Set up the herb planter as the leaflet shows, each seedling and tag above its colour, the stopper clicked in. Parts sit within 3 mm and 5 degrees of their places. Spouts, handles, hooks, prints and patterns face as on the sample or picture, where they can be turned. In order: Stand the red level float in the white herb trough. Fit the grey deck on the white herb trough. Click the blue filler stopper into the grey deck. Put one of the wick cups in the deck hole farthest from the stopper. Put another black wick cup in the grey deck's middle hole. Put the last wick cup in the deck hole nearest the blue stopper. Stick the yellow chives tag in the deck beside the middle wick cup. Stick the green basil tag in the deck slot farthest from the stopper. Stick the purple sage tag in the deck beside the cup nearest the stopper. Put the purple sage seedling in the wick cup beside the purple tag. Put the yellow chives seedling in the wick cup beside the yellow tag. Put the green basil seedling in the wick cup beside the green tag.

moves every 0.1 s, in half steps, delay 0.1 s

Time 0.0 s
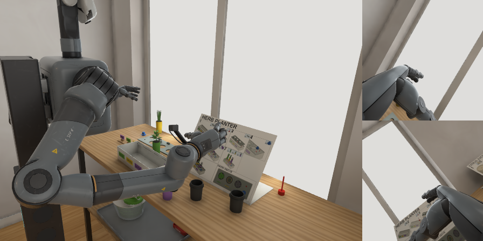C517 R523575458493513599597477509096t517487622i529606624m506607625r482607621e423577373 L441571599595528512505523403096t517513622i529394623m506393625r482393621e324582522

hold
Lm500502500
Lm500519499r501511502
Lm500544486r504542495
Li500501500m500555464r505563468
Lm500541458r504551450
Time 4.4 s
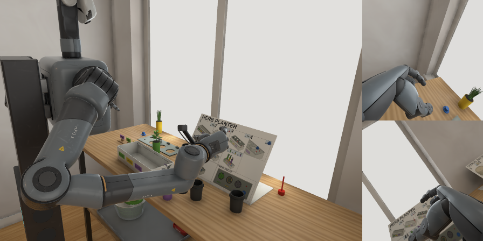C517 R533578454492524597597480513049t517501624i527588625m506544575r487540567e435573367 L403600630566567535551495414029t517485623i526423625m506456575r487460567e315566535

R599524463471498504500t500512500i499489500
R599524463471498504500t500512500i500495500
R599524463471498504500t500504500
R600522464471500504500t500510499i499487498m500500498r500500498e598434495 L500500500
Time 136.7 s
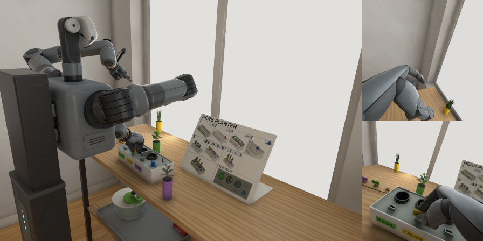C517 R445628542487592537579487560001t517538624i524555625m506556625r487541561e504542495 L423551615554571545563500423041t517493624i527415625m506456574r487460567e325524566

hold
R502500499t500502499i500498499m500499499
Rt499500500i500499500m500499500
R500498500t500499500i500501500m500501500
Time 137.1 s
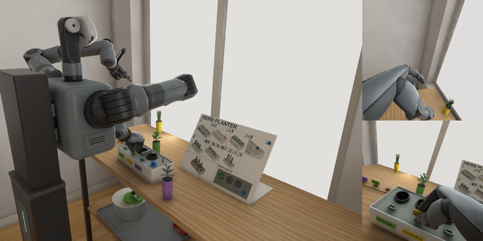C517 R445628542487592537579487560001t517538624i524555625m506556624r487541561e504542495 L423551615554571545563500423041t517493624i527415625m506456574r487460567e325524566

Rt500499500i500502500m500502500
R500500500t500498500i500503500m500503500
Rt500497500i500503500m500503500
R500496500t500492500i501509500m500508500r500500502
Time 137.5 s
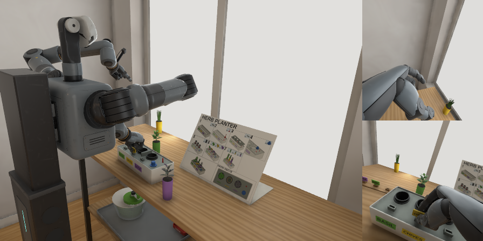C517 R445628542487592537579487560007t516535624i524558625m506559625r487541561e504542495 L423551615554571545563500423041t517493624i527415625m506456574r487460567e325524566

R502492499t500488500i501513500m500513500r500500503
R504486492t500487500i501513500m500513500r500500504
R507478484m500508500
R516462475r500500502
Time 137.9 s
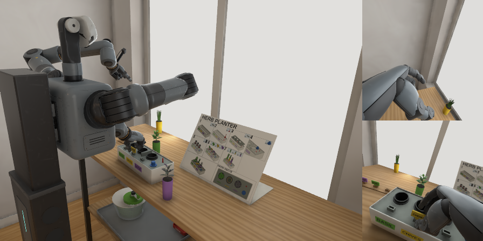C517 R446625540487592537579487560034t516522624i526572625m506572625r487541565e506539493 L423551615554571545563500423041t517493624i527415625m506456574r487460567e325524566

R515450477
R501454520501498502500
R485466571504496505500
R476484601502496506500
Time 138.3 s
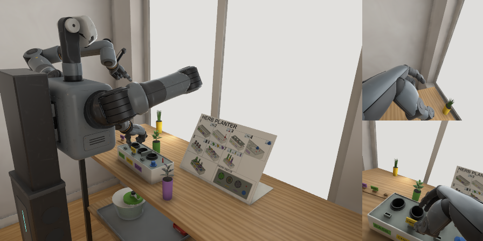C517 R446616544485591538578487561036t516521624i526573625m506573625r487541566e507533490 L423551615554571545563500423041t517493624i527415625m506456574r487460567e325524566

R475500610502496506500
R474512608504496505500
R474518605505496506500
R476522604505496506500
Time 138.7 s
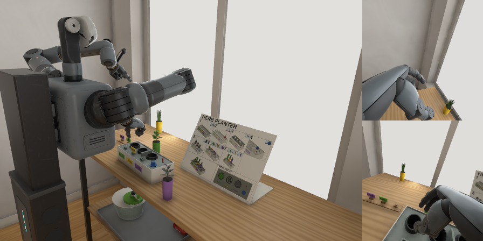C517 R440618567480590539577489563036t516521624i526573625m506573625r487541566e501538498 L423551615554571545564500423041t517493624i527415625m506456574r487460567e325524566

R476526604505496506500
R474532605505496506500
R475538603504496505500
R477542596504496505500
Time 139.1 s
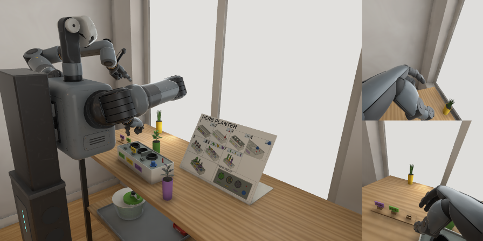C517 R435624590476588541576491565036t516521624i526573625m506573625r487541566e491546506 L423551615554571545564500423041t517493624i527415625m506456574r487460567e325524566

R479544586504496505500
R483538565504496505500
R490530542
R496518521
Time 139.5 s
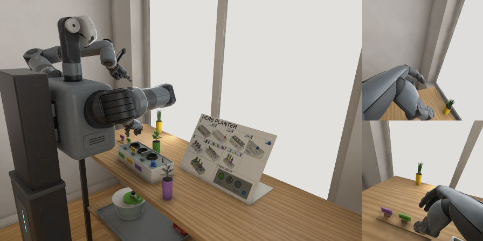C517 R431632604472587541574492566036t516521624i526573625m506573625r487541566e482555510 L423551615554571545564500423041t517493624i527415625m506456574r487460567e325524566

R499508506503500500500
hold
hold
R495510507t500505500i500495500m500497500
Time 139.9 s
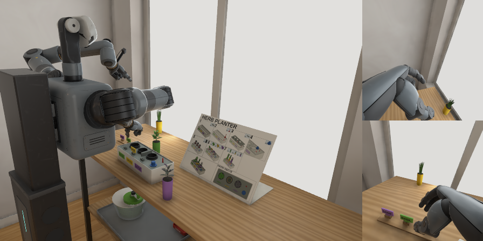C517 R431633605472586542574492566036t516521624i526573625m506573625r487541566e482556510 L423551615554571545563500423041t517493624i527415625m506456574r487460567e325524566

R488518514t500507500i499493500m500495500
R482526519i499493499m500495500
R481530521t500506500i499492499m500495500e471540505
R480530524t500505500i499494500m500495500e470552501
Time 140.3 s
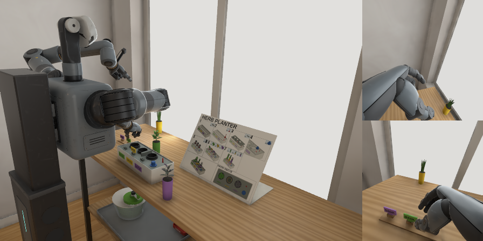C517 R428638609472586542574492566022t516528624i525565625m506567625r487541566e476561512 L423551615554571545563500423041t517493624i527415625m506456574r487460567e325524566

R482530522t500505500i500495500m500495500e469550500
R485526520t500505500i500495500m500495500e469540499
R487520516t500505500i499494500m500495500e473530499
R492510509t500506500m500495500
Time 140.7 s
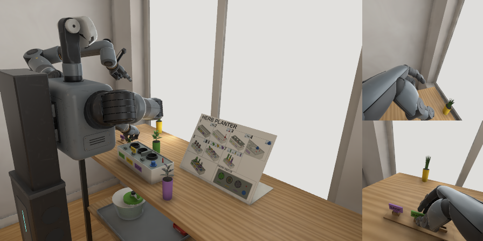C517 R425644613472586542574492566009t516534624i524558625m506561625r487541566e470570512 L423551615554571545563500423041t517493624i527415625m506456574r487460567e325524566

Rt500506500i499494500m500495500
Rt500506500i500495500m500495500
Rt500501500i500498500m500495500
Ri500499499m500495500
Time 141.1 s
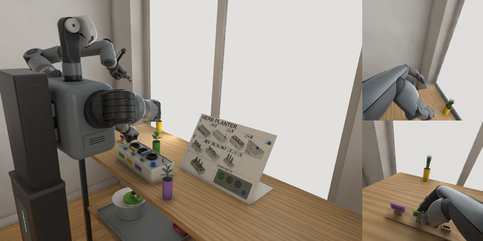C517 R424644614472586542574492566001t516537625i524555626m506556625r487541566e469570512 L423551615554571545563500423041t517493624i527415625m506456574r487460567e325524566

Rt501508498i500494498m500499499r500500499
Rr500500498
Rt501508498i500495499r500500497
Rm500498499r500500497
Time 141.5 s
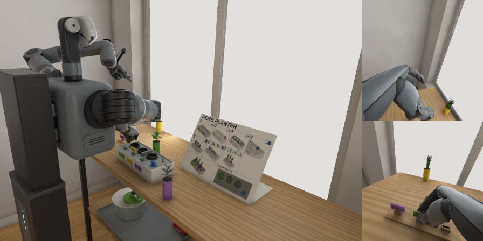C517 R424644614472586542574492566000t516538625i524554626m506556625r487541564e469570512 L423551615554571545563500423041t517493624i527415625m506456574r487460567e325524566

Rr500500497
hold
R500498500
R500494500
R500488500
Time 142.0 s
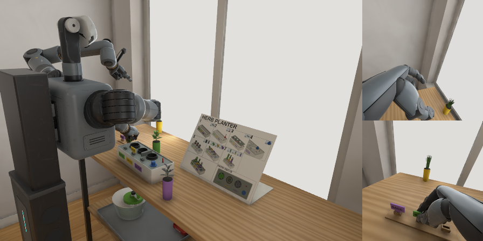C517 R424644614472586542574492566000t516538624i524554626m506556625r487541562e469570512 L423551615554571545563500423041t517493624i527415625m506456574r487460567e325524566

R500484500
R500482500
R500482500
R500482500
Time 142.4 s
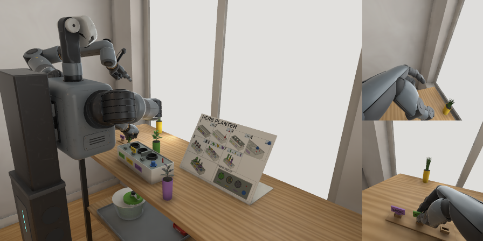C517 R424641614472586542574492566000t516538624i524554626m506556625r487541562e471568512 L423551615554571545563500423041t517493624i527415625m506456574r487460567e325524566

R500486500
R500492500
hold
hold
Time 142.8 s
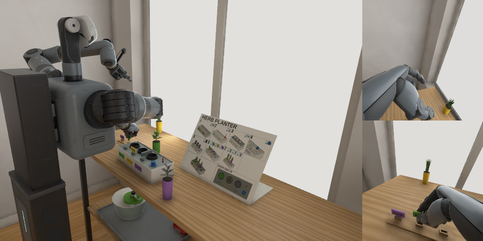C517 R424638614472586542574492566000t516538624i524554626m506556625r487541562e471567512 L423551615554571545563500423041t517493624i527415625m506456574r487460567e325524566

hold
R503488487
R504476473500502500500
R506462457500504503500
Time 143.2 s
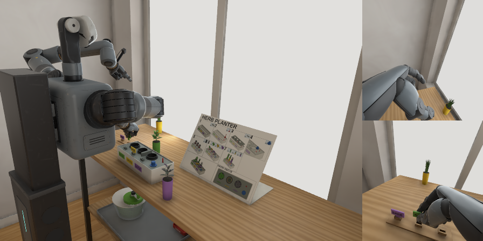C517 R425636611472586542575492566000t516538624i524554626m506556625r487541561e474566511 L423551615554571545563500423041t517493624i527415625m506456574r487460567e325524566

R506456441500504503500
R509452426500504503500
R512452416498504501500
R512452410498504501500e561472471
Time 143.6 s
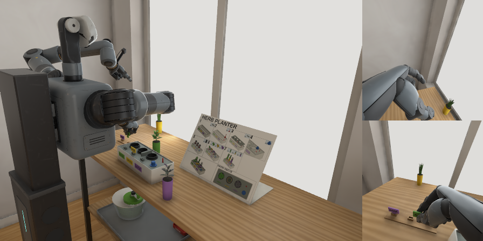C517 R427626597472586543577493563000t516538624i524554626m506556625r487541561e487558508 L423551615554571545563500423041t517493624i527415625m506456574r487460567e325524566

R513456407497506503500
R513462405498506504500
R512468403500506503500
R512478400498506501500
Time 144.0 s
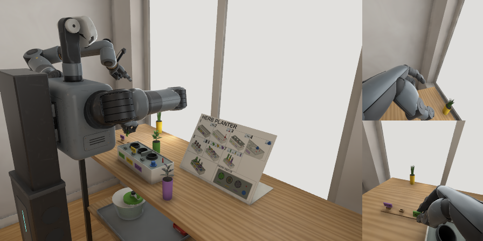C517 R429617577472585544580495560000t516538624i524554626m506556625r487541561e498553501 L423551615554571545563500423041t517493624i527415625m506456574r487460567e325524566

R512490403498506501500
R510512420498504501500
R506532441498504501500
R503540469498502501500
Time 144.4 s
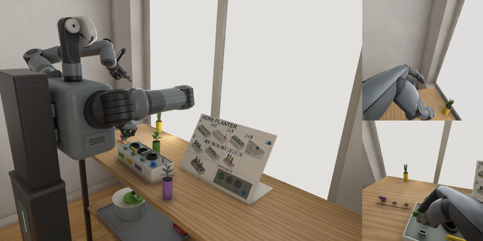C517 R432619559473585545582496557000t516538624i524554626m506556625r487541561e503553496 L423551615554571545563500423041t517493624i527415625m506456574r487460567e325524566

R501536489
R500520500
R500506500
hold
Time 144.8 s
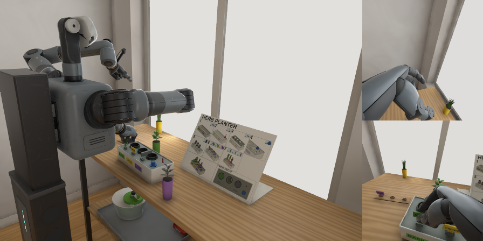C517 R432624558472585545582496557000t516538624i524554626m506556625r487541561e503555496 L423551615554571545563500423041t517493624i527415625m506456574r487460567e325524566

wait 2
R498500501
R498502501501500502500
R498504501
R500504500
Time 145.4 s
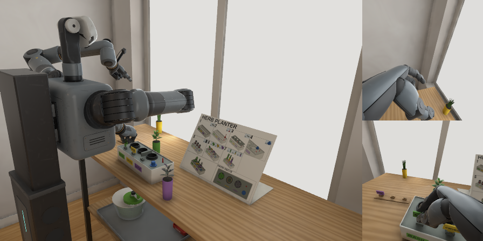C517 R431624558472585545582497557000t516538624i524554626m506556625r487541561e503556496 L423551615554571545563500423041t517493624i527415625m506456574r487460567e325524566

R500504500
R500506500
R500508500
R500510500
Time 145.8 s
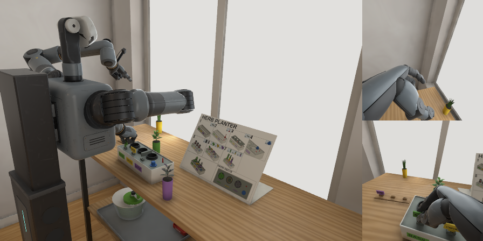C517 R431625558472585545582497557000t516538624i524554626m506556625r487541561e503556496 L423551615554571545563500423041t517493624i527415625m506456574r487460567e325524566

R500510500
R499508498
R499506498
R500506500
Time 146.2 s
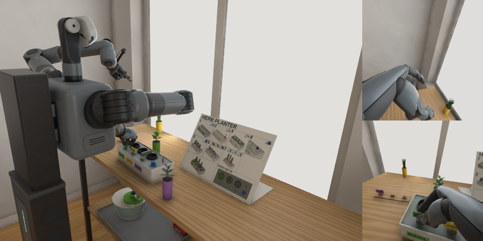C517 R431627558472585545582497557000t516538624i524554626m506556625r487541561e503557496 L423551615554571545563500423041t517493624i527415625m506456574r487460567e325524566

R500504500
hold
hold
Li500499500m500500501
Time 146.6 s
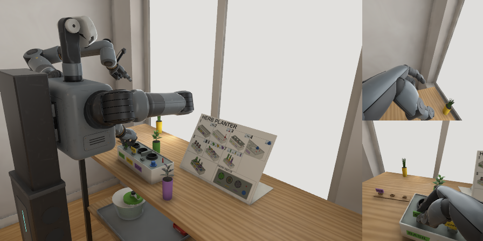C517 R431628558472585545582497557000t516538624i524554626m506556625r487541561e503558497 L423551615554571545563500423041t517493624i527415625m506456574r487460567e325524566

Lt500505501i501494501m500499512
Lt500512500i501488500m500490531
Lt500517498i502482498m500462545
Lt500515497i501488498m500440535
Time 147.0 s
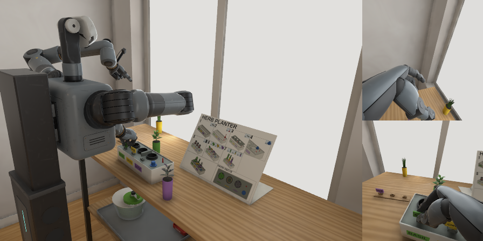C517 R431628558472585545582497557000t516538624i524554626m506556625r487541561e503558497 L423551615554571545563500423055t517501624i528406626m506452598r487460567e325524566

Lt500509498i501491498m500454517
Lm500473502
Lm500489500
Lm500494500
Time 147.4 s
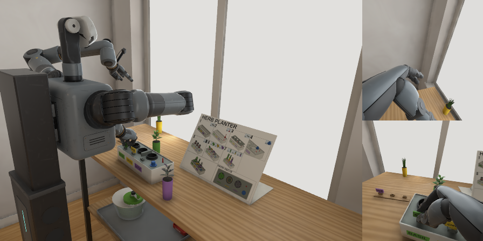C517 R431628558472585545582497557000t516538624i524554626m506556625r487541561e503558497 L423551615554571545563500423096t516513622i529393623m506397625r487460567e325524566

hold
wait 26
Rt501506498i500496499m500499499
R500498500t500502499i500498499
Rt500499500i500501500m500501500
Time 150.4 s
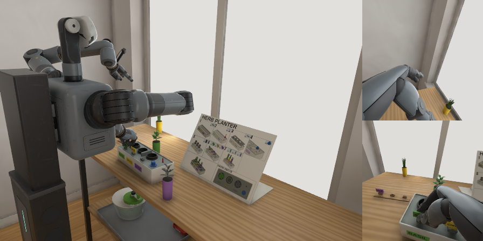C517 R431628558472585545582497557001t516538624i524554626m506556625r487541561e503558497 L423551615554571545563500423096t516513622i529393623m506393625r487460567e325524566

Rt500499500
Rt500499500i500502500m500502500
Rt500498500i500502500m500503500
R502496499t500496500i500505500m500505500
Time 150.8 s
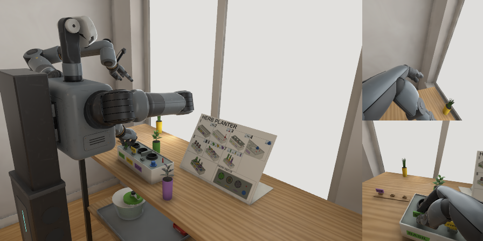C517 R431628558472585545582497557004t516536624i524556626m506557625r487541561e503558496 L423551615554571545563500423096t516513622i529393623m506393625r487460567e325524566

R502492499t501492499i501510499m500509500r500500503
R505488491t501488499i501514499m500513500r500500504
R512482480i501511499m500509500r500500504
R523468468t500495500i501506500m500503500
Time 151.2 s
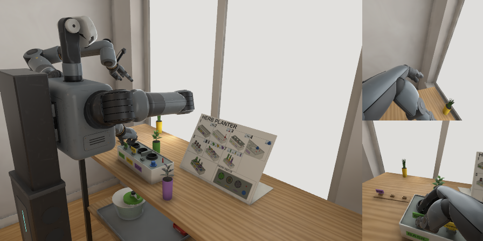C517 R432626557472585545582497557025t517526624i525567625m506569625r487540565e504556495 L423551615554571545563500423096t516513622i529393623m506393625r487460567e325524566

R535458464500504500500i500501500
R560456475503516500500r500500501e542476456
R583458492506528501500
R595456503506532501500
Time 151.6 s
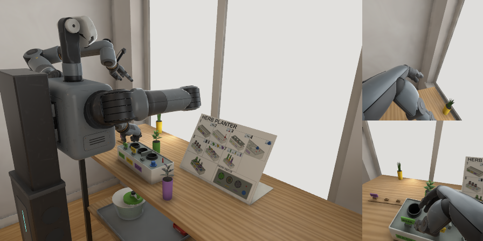C517 R442617551475584548586496551030t517523624i526570625m506570625r487540566e512550486 L423551615554571545563500423096t516513622i529393623m506393625r487460567e325524566

R597452509506532501500
R595448506506532501500
R592446503506532501500
R591444498506530501500
